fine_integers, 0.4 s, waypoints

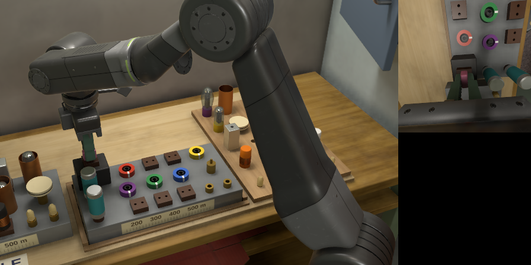R 550 269 931, 1 0 -100, -99 12 -1, 12. Base. Camera -268 468 1575, 70 -40 -59, -49 -87 1
55049,26945,93125,-20804,23460,-36,1157,0,0,0

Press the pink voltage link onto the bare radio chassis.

54855,26892,90985,-20843,23519,7,0,-2,4,0
